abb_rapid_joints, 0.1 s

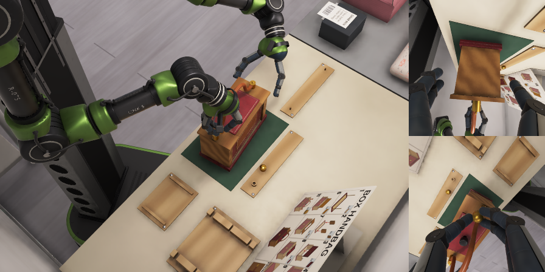R joints -36 -11 109 -15 -61 -157, 403 -20 991, 0 -1 -100, -96 -27 0, 10, tips 0 -15 145, 12 13 147, -12 12 146. L joints 27 15 47 66 -77 129, 462 219 896, -26 -77 -59, 95 -32 0, 120, tips 0 69 145, 12 -68 147, -12 -68 147. Torso joints 836. Base. Camera 551 -636 2039, -15 48 -86, 97 24 -4
T_ROB_R: MoveAbsJ [-36.0,-10.8,109.3,-15.2,-61.2,-156.9], vmax, fine, tool0;
T_ROB_R: g_MoveTo 10.1;
T_ROB_R: Set_thumb [0.0,-14.9,145.4];
T_ROB_R: Set_index [11.5,12.6,146.6];
T_ROB_R: Set_middle [-11.5,12.1,145.7];
T_ROB_L: MoveAbsJ [27.3,15.0,46.5,66.2,-77.3,129.2], vmax, fine, tool0;
T_ROB_L: g_MoveTo 119.6;
T_ROB_L: Set_thumb [0.0,69.0,145.4];
T_ROB_L: Set_index [11.5,-67.9,146.6];
T_ROB_L: Set_middle [-11.5,-67.6,146.5];
Set_torso [835.5];
Set_base [0.0,0.0,0.0];

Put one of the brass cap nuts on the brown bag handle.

T_ROB_R: MoveAbsJ [-36.8,-12.4,108.4,-9.7,-56.9,-164.8], vmax, fine, tool0;
T_ROB_R: g_MoveTo 0.0;
T_ROB_R: Set_thumb [0.0,-7.4,142.7];
T_ROB_R: Set_index [11.5,5.2,143.7];
T_ROB_R: Set_middle [-11.5,7.7,143.9];
T_ROB_L: MoveAbsJ [26.7,16.0,44.9,66.3,-77.0,128.8], vmax, fine, tool0;
T_ROB_L: g_MoveTo 119.8;
T_ROB_L: Set_thumb [0.0,69.2,145.3];
T_ROB_L: Set_index [11.5,-68.2,146.5];
T_ROB_L: Set_middle [-11.5,-67.9,146.4];
Set_base [0.0,-0.2,0.0];
